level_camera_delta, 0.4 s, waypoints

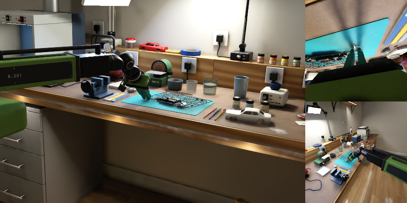R -14 447 1673, 34 72 61, -87 0 49, 13. Camera 470, 1 27 96, 100 -3 0

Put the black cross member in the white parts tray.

R499504498498500502501
